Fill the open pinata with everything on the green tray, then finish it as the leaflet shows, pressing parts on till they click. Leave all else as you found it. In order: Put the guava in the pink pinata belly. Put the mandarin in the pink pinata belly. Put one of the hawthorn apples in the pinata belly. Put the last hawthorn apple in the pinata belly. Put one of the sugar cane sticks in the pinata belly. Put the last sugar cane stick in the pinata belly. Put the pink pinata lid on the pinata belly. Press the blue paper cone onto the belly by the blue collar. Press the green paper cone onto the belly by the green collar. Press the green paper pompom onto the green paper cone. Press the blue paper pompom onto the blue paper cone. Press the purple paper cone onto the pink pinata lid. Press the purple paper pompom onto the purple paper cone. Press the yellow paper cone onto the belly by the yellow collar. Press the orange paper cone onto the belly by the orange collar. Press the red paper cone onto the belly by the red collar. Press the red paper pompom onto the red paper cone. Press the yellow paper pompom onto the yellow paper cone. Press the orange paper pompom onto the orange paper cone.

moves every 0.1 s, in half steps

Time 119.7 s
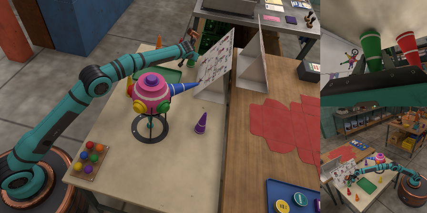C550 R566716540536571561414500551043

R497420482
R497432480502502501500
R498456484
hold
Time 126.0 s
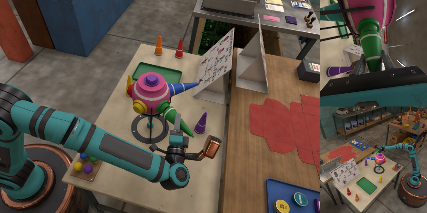C550 R525667377510488599486402489043

R491496513502502501500
R488496518
R484496519
R484496519
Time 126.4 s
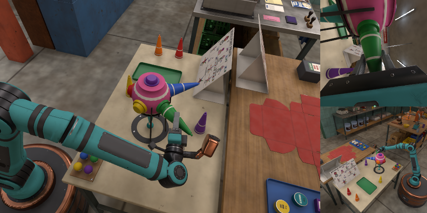C550 R524667379511487599487402488043

R484498519
R484498519
R484498519
R484496517
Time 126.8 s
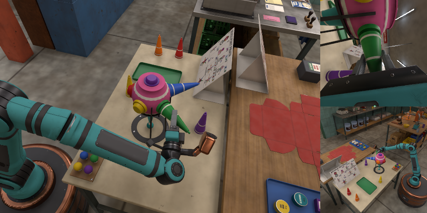C550 R522667381511487598487402488043

R484496517
R487496514
hold
R490496509
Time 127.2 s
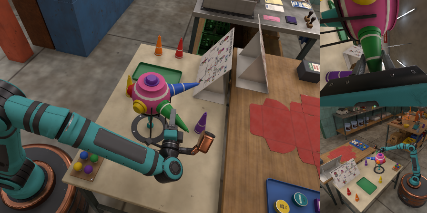C550 R521667382512487598486402489043

hold
hold
R495496503
R499496498
R499496498500500500500
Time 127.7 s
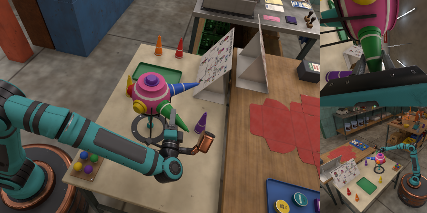C550 R521667382512487598486402489043

hold
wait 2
R497496503
R495496505500500500515
R495496505500500500514
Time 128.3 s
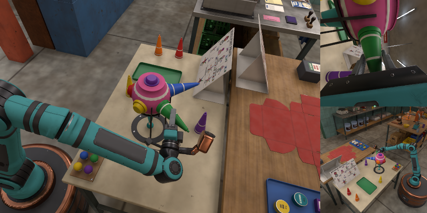C550 R521667382512487598486402489055

hold
hold
R498498499
R497500480
R496504460
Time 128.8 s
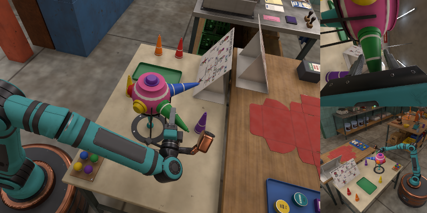C550 R521667382512487598486402489057

R486508431499498496500
R474514416496496493503
R453518423491490482500
R436524442486484471493
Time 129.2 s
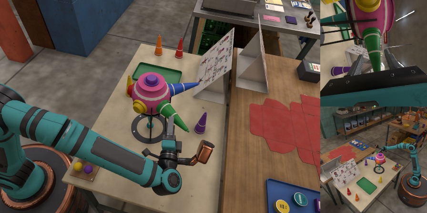C550 R518669371510488599483402490060

R425528464482478463500
R419530473479476460492
R418532480479474458500
R417534482479474458500
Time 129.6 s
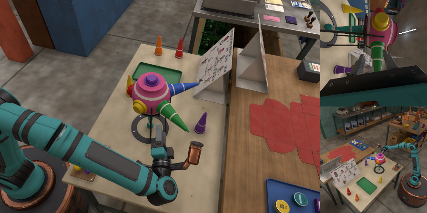C550 R507674365498497600465406496051

R419538482481472457500
R419538484481472457500
R419540484481470457500
R420538486481470457503
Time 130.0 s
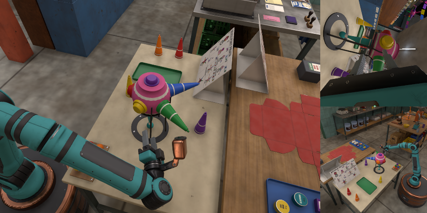C550 R496679363486508599447415499051

R420540486481470459500
R422542485481472459495
R424544485481472459500
R424542485481470457500
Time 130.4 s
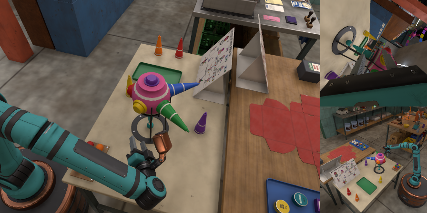C550 R483686360474523594428430497049

R426544486481470459500
R428542486481470459500
R429542487481472459500
R431542487481472459500
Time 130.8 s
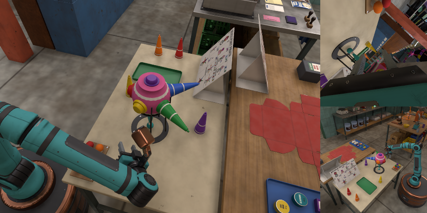C550 R472693357467538586416447491049

R431542487481472459500
R431542487479470460500
R432540486479470460500
R431538487479470460500
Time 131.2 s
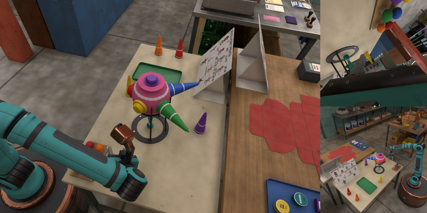C550 R462700355465554576408465482049

R432536486481470459500
R430534485482470461500
R431532483482468461500
R431532483482468463500
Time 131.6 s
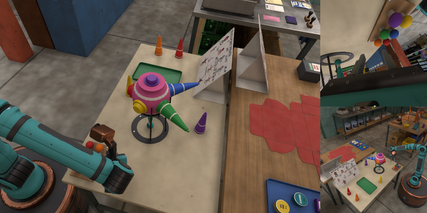C550 R451706353467568565406483470049

R433530482483468465500
R438528483483470467500
R449522486487474472500
R460516490491480480500
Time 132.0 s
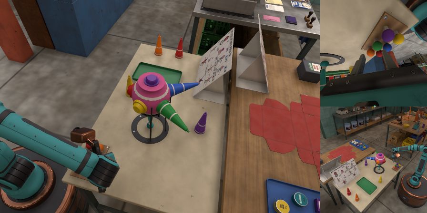C550 R442711350470579554411497455049

R476508494493486487500
hold
hold
hold
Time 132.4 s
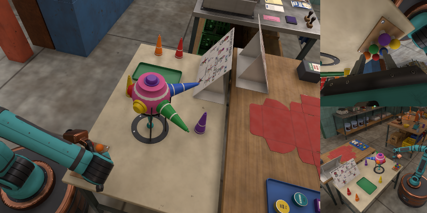C550 R439712349471582550413500450049

R498498501500500500500
hold
R498498501500500500494
R498500501500496500500
R497500503500488500500
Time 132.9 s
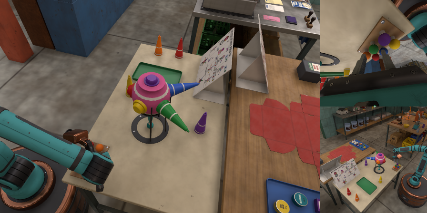C550 R439712349471582550413500450043

R498502507500478500500
R497504511500468500500
R497506513500460500500
R495508514500454500500
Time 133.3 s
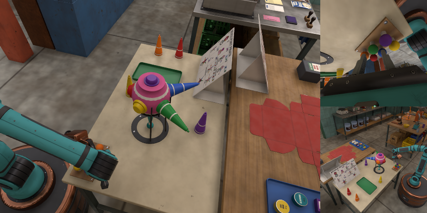C550 R439713351464582545421500438043

R497508513500452500500
R495510514500450500500
R495510514500450500500
R495512514500450500500
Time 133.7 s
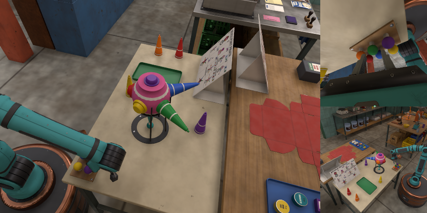C550 R438715353454582534440500420043

R495514514500452500500
R491518513500456500500
R483528515500468500500
R475538515
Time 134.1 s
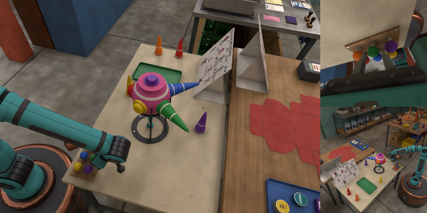C550 R438718354447582523461500408043

R472538513500492500500
R476532510
hold
hold
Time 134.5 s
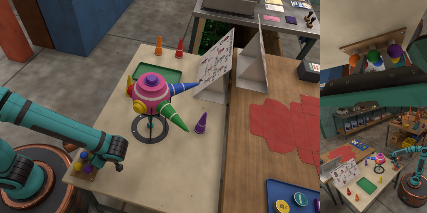C550 R434723356446582521464500407043

R496502501
R498500501500500500460
R498500501500500500460
R498498501500500500465
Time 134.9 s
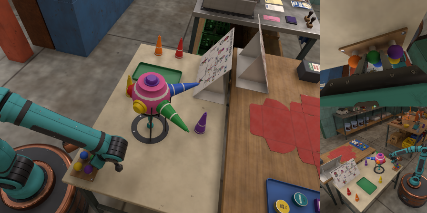C550 R434724356446582521464500407034

hold
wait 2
R498482501
R500464500
R506444500499506504500
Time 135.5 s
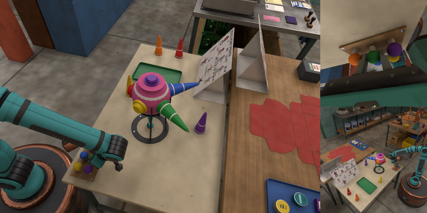C550 R434721356446582521464500407034

R517434502498514509500
R530440503498522515500
R536452503496526517500
R535466501496526517500
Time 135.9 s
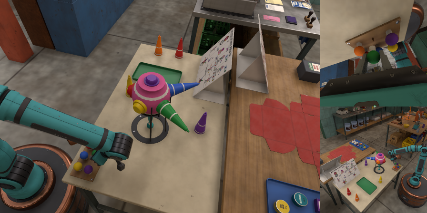C550 R438712357443578525455496411034

R529476501498522515500
R519486501
R509492502499508504500
R502496501
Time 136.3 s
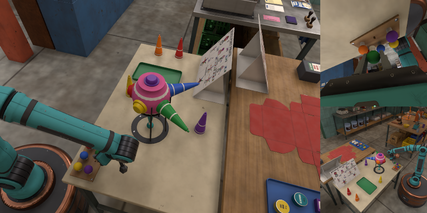C550 R442710357441575529448492415034

hold
hold
R507494502499504504500
R517490502498510509500
R533484502498520515500
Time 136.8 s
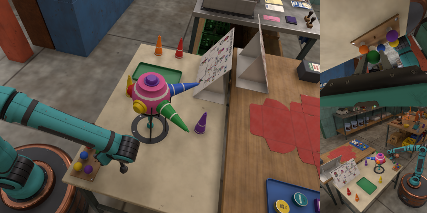C550 R442710357440574530446491416034

R548480500495530520500
R562476499496538524500
R571474496494542526500
R577474495495544528500
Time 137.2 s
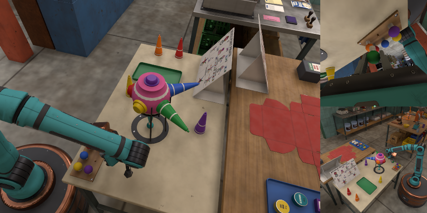C550 R451707357438568539434482427034

R581474494495544528500
R584474491497544528500
R586474488497546530500
R589474485497546530500
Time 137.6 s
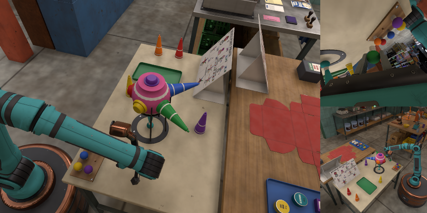C550 R464703355439560552423469445034

R591474483497546530500
R592472480499544529500
R592472478499544529500
R592472474499544529500
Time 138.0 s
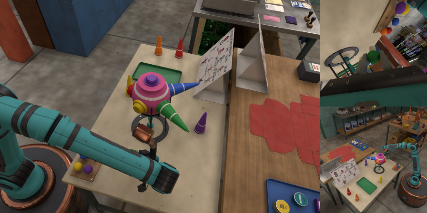C550 R479699352444551565418455465034

R592470474500544531500
R592468472500544531500
R592466472502544532500
R592464474502544532500
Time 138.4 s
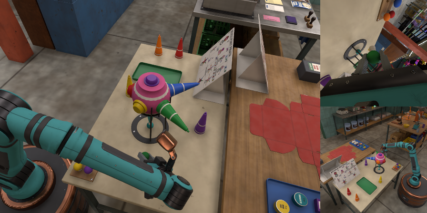C550 R493695348453543577421441484033

R592464474502542532500
R589460475503542534500
R585458478503540534500
R582456481503540536500
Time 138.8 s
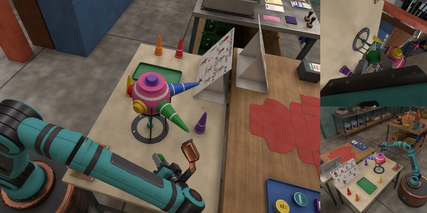C550 R508689344464534587431427500034

R581454487503538536500
R579454494504536540500
R574452499504534540500
R570454507505532542500
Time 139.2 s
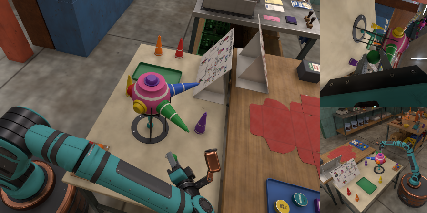C550 R520683342475527593449415511034

R565452512505532544500
R561452521506528546500
R559454528506526548500
R555456535506522548500
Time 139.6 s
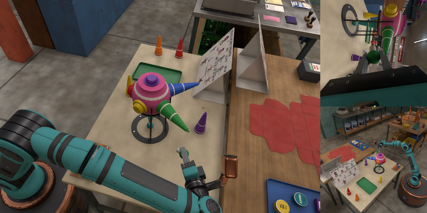C550 R530676344484519597473405515034

R549458539506520548500
R544458542506518546500
R538462542507516544500
R530468536506512538500
